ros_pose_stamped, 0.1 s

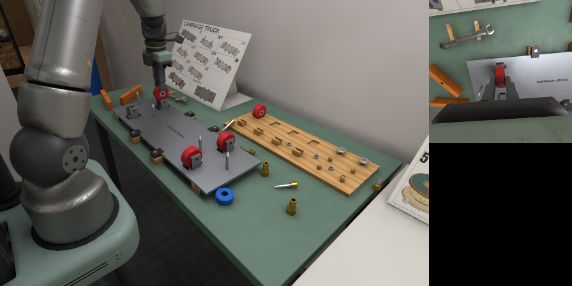R 430 342 87, 0 0 -100, 2 -100 0, 21. Base. Camera 27 -465 423, 53 65 -55, 78 -62 1
pose: {position: {x: 0.4305, y: 0.3419, z: 0.0873}, orientation: {x: -1.000, y: -0.010, z: 0.001, w: 0.001}}
gripper: {position: 0.0213}
base: {forward: 0.0000, left: 0.0000, turn_left: 0.000}

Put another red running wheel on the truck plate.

pose: {position: {x: 0.4306, y: 0.3418, z: 0.0855}, orientation: {x: -1.000, y: -0.010, z: 0.001, w: 0.002}}
gripper: {position: 0.0115}
